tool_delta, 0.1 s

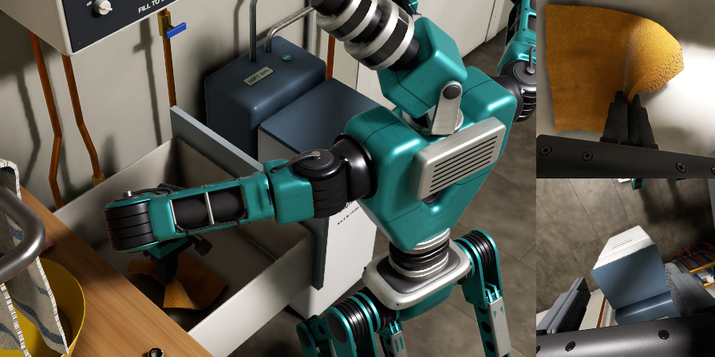R 263 1023 1413, 0 100 0, -84 0 -54, 94. L -210 1349 1055, -10 99 -11, -66 -15 -74, 5. Camera 2041, 0 71 71, 100 0 0

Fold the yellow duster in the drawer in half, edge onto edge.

R500500500 L501474506491500499501
